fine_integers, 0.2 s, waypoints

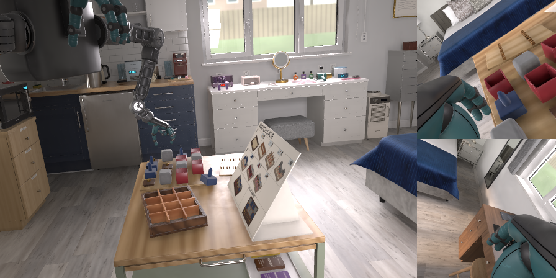R 598 -448 606, 0 0 -100, 100 0 0, 96, tips 15 -12 123, 21 106 124, 4 106 125, -13 107 122. L 94 489 105, 5 0 -100, -85 -53 -4, 63, tips 15 -8 124, 23 -86 125, 7 -86 125, -10 -40 66. Base. Camera 1032 -936 590, -42 87 -28, 91 41 -7
59780,-44812,60649,-22177,-22216,-3,9600,1497,-1203,12307,2111,10564,12424,396,10632,12533,-1253,10668,12163,9359,48851,10492,-27252,15067,-635,6300,1476,-788,12422,2334,-8578,12529,660,-8597,12489,-983,-4047,6612,0,0,0

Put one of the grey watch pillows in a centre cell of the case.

59788,-44778,60645,-22176,-22216,-8,9600,1492,-1200,12307,2112,10562,12425,393,10631,12533,-1256,10666,12164,9407,48926,10474,-27209,15007,-561,6281,1484,-797,12425,2322,-8512,12560,658,-8615,12492,-985,-4046,6620,-16,-11,2
